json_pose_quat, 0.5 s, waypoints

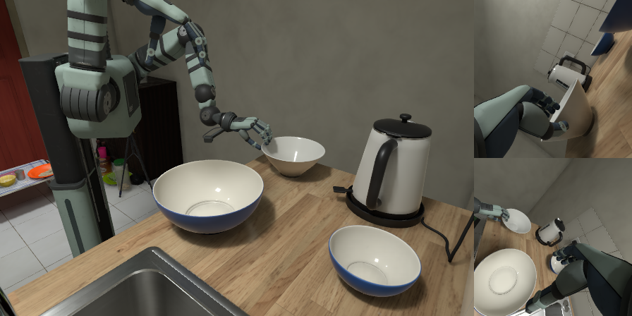R 328 -399 371, 0 0 -100, 100 0 0, 81, tips 13 -10 103, 18 89 104, 3 90 105, -11 90 102. L 542 -150 88, 65 -28 -71, -55 49 -68, 24, tips 13 -20 104, 18 -56 106, 4 -58 105, -10 -58 102. Camera 398 -987 443, 7 90 -43, 100 -8 0
{"right": {"position": [0.328, -0.399, 0.371], "rotation": [0.002, -0.707, -0.707, 0.000], "gripper": 0.081, "thumb": [0.013, -0.010, 0.103], "index": [0.018, 0.089, 0.104], "middle": [0.003, 0.090, 0.105], "ring": [-0.011, 0.090, 0.102]}, "left": {"position": [0.542, -0.150, 0.088], "rotation": [0.245, -0.416, 0.826, -0.290], "gripper": 0.024, "thumb": [0.013, -0.020, 0.104], "index": [0.018, -0.056, 0.106], "middle": [0.004, -0.058, 0.105], "ring": [-0.010, -0.058, 0.102]}}

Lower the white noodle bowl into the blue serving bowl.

{"left": {"position": [0.551, -0.154, 0.070], "rotation": [0.241, -0.417, 0.826, -0.293], "gripper": 0.007, "thumb": [0.013, -0.027, 0.104], "index": [0.018, -0.043, 0.105], "middle": [0.004, -0.048, 0.105], "ring": [-0.010, -0.049, 0.102]}}
